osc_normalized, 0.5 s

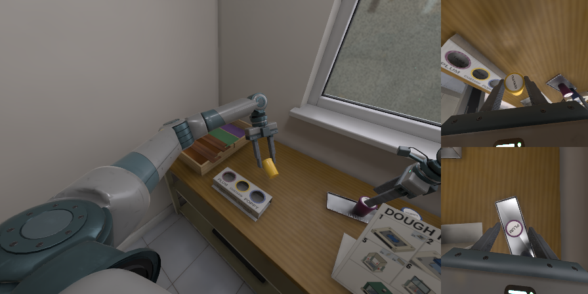R 747 -209 115, 9 26 -96, 95 -31 0, 78. L 671 183 132, -24 -43 -87, 81 -58 6, 54. Base. Camera 127 49 652, 63 44 -64, 57 -82 0

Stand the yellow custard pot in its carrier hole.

[0.000, 0.002, 0.001, 0.000, 0.000, 0.000, -0.23, -0.176, 0.084, 0.017, 0.331, -0.390, -0.187, 0.24, 0.000, 0.000, 0.000]
